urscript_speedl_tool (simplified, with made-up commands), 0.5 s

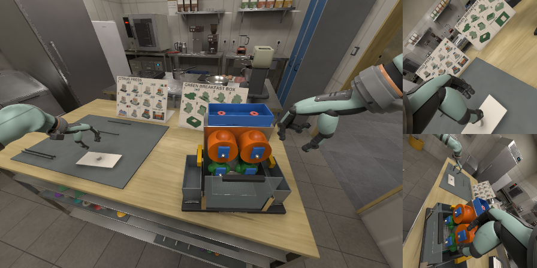R 190 184 205, 0 100 0, -68 0 73, 19, tips 13 17 104, 13 62 105, 5 37 62. L -453 374 409, 0 100 0, -28 0 -96, 34, tips 13 -16 104, 20 -62 105, 5 -62 105. Base. Camera 553, 0 63 78, 100 0 0

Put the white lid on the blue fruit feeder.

right: speedl(in_tool([0.000, 0.000, 0.000, 0.00, 0.00, 0.00]), a=5)
right: rq_move(194)
right: set_thumb([0.000, 0.000, 0.000])
right: set_index([0.000, 0.000, 0.000])
right: set_middle([0.000, 0.000, 0.000])
left: speedl(in_tool([-0.149, -0.050, 0.139, 0.01, 0.00, -0.26]), a=5)
left: rq_move(148)
left: set_thumb([0.000, 0.000, 0.000])
left: set_index([0.000, 0.000, 0.000])
left: set_middle([0.000, 0.000, 0.000])
set_base([0.000, 0.000, 0.000])
